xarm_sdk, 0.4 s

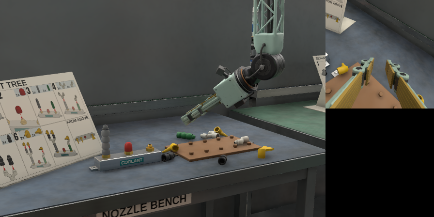R 579 637 910, 72 37 -58, 55 -82 17, 37. Base. Camera -731 1467 1263, 86 -47 -21, -48 -88 1
arm.set_servo_cartesian([579.3, 637.1, 910.1, 163.9, -52.5, 46.9])
arm.set_gripper_position(178)
base.move(0.0, 0.0, 0.0)

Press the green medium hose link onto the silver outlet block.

arm.set_servo_cartesian([627.6, 594.4, 871.3, 164.3, -44.8, 46.2])
base.move(0.0, 0.1, 0.0)
